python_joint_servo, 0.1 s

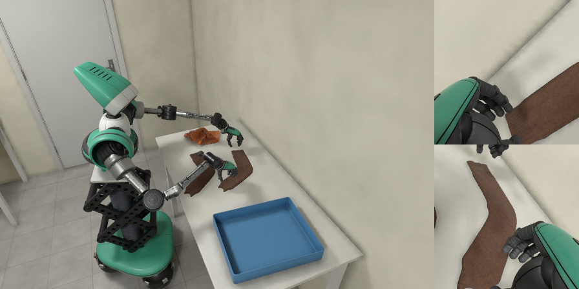R joints 47 40 -34 95 58 -69 -7, 585 -177 82, 3 2 -100, 80 60 4, 48, tips 15 15 124, 21 79 125, 4 79 126, -12 80 122, -28 82 109. L joints 75 21 -64 65 37 -67 44, 698 107 84, 3 0 -100, -100 -4 -3, 35, tips 15 -24 124, 21 -72 125, 4 -75 125, -12 -75 122, -27 -77 109. Torso joints 238. Base. Camera 375 -1350 1123, 12 81 -57, 99 -16 -3
right.servo_j([0.829, 0.693, -0.595, 1.649, 1.008, -1.198, -0.123])
right.gripper.move(0.048)
right.move_thumb(0.015, 0.015, 0.124)
right.move_index(0.021, 0.079, 0.125)
right.move_middle(0.004, 0.079, 0.126)
right.move_ring(-0.012, 0.080, 0.122)
right.move_little(-0.028, 0.082, 0.109)
left.servo_j([1.303, 0.359, -1.118, 1.131, 0.650, -1.162, 0.774])
left.gripper.move(0.035)
left.move_thumb(0.015, -0.024, 0.124)
left.move_index(0.021, -0.072, 0.125)
left.move_middle(0.004, -0.075, 0.125)
left.move_ring(-0.012, -0.075, 0.122)
left.move_little(-0.027, -0.077, 0.109)
torso.move(0.238)
base.move(0.000, 0.000, 0.000)

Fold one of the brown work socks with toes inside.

right.servo_j([0.824, 0.691, -0.596, 1.644, 1.006, -1.190, -0.127])
right.gripper.move(0.050)
right.move_thumb(0.015, 0.014, 0.124)
right.move_little(-0.027, 0.082, 0.109)
left.servo_j([1.315, 0.318, -1.116, 1.040, 0.646, -1.115, 0.745])
left.gripper.move(0.040)
left.move_thumb(0.015, -0.019, 0.124)
left.move_index(0.021, -0.074, 0.126)
left.move_middle(0.004, -0.074, 0.125)
